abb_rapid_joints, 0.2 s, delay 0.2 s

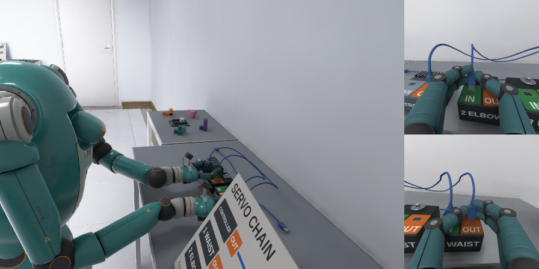R joints 16 12 -20 95 -59 -31 152, 591 -186 80, 100 -7 -3, -6 -99 15, 6, tips 0 -13 145, 12 10 146, -12 12 147. L joints 33 7 -44 81 -65 -61 172, 591 52 84, 99 16 -1, 16 -98 -7, 5, tips 0 13 145, 12 -6 145, -12 -12 147. Torso joints 486. Base. Camera 238 -882 582, 28 90 -34, 96 -28 5
T_ROB_R: MoveAbsJ [16.1,11.7,-20.0,94.7,-58.5,-30.8,152.1], vmax, fine, tool0;
T_ROB_R: g_MoveTo 6.5;
T_ROB_R: Set_thumb [0.0,-12.6,144.9];
T_ROB_R: Set_index [11.5,9.6,145.6];
T_ROB_R: Set_middle [-11.5,12.3,146.6];
T_ROB_L: MoveAbsJ [32.7,6.7,-44.5,81.0,-65.0,-61.0,171.6], vmax, fine, tool0;
T_ROB_L: g_MoveTo 5.1;
T_ROB_L: Set_thumb [0.0,13.0,145.2];
T_ROB_L: Set_index [11.5,-6.0,145.3];
T_ROB_L: Set_middle [-11.5,-12.2,146.7];
Set_torso [486.3];
Set_base [0.0,0.0,0.0];

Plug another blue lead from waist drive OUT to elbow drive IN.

T_ROB_R: MoveAbsJ [16.3,11.9,-20.1,94.8,-58.2,-30.9,152.0], vmax, fine, tool0;
T_ROB_R: g_MoveTo 0.0;
T_ROB_R: Set_thumb [0.0,6.1,135.7];
T_ROB_R: Set_index [11.5,-2.1,140.6];
T_ROB_R: Set_middle [-11.5,-3.4,139.8];
T_ROB_L: MoveAbsJ [32.8,6.9,-44.4,81.1,-64.8,-60.9,171.6], vmax, fine, tool0;
T_ROB_L: g_MoveTo 0.0;
T_ROB_L: Set_thumb [0.0,-5.7,136.0];
T_ROB_L: Set_index [11.5,5.5,139.8];
T_ROB_L: Set_middle [-11.5,3.9,139.7];
Set_base [0.3,0.1,0.0];
